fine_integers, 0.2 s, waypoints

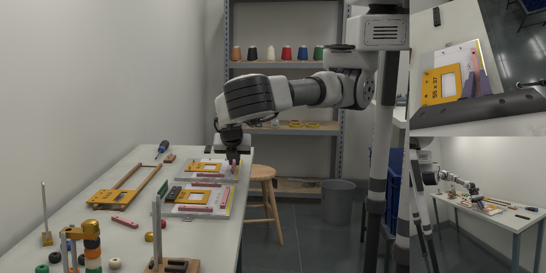R 548 -219 39, 0 -67 -74, -100 1 -1, 11. Base. Camera 429 1196 425, 15 -97 -21, -99 -15 -1
54777,-21857,3893,17845,-18034,6939,1094,0,0,0

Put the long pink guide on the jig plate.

54776,-21857,3293,17844,-18033,6943,1,2,-1,0
